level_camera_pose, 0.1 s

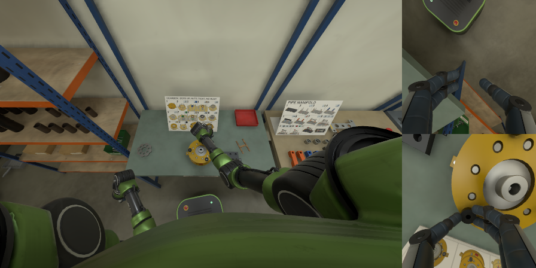R 41 922 465, -1 100 -1, -85 -1 -52, 16, tips 0 -20 144, 12 13 146, -12 13 146. L -424 901 88, 0 100 0, -70 0 -71, 35, tips 0 27 146, 12 -25 147, -12 -25 147. Base. Head -11 60. Camera 1828, 0 87 50, 100 0 0
R510730366499600499415499448016t500500500i500500500m500500500 L394725272500600500430500429035t500500500i500500500m500500500 B500500500 E500500

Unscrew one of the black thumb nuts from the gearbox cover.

R511730366500600500467500406002t500532483i500473486m500473486 L394725272500600500430500429034
